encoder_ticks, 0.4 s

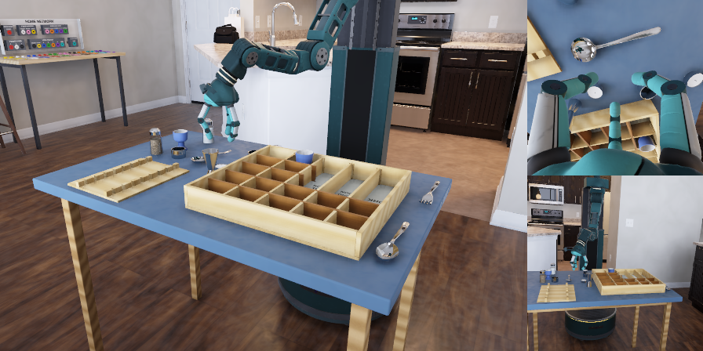R joints 21 27 75 -21 -68 -151, 538 -220 91, -4 -3 -100, -66 75 1, 58, tips 0 -37 153, 32 19 153, -32 18 152. Torso joints 695. Base. Camera 1506 458 415, -81 -45 -36, -49 87 1
2285,2357,2900,1809,1274,329,58,0,-37,153,32,19,153,-32,18,152,695,0,0,2048

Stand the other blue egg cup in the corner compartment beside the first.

2430,2443,2754,1769,1350,397,58,0,-38,153,32,19,153,-32,19,152,695,0,0,2048
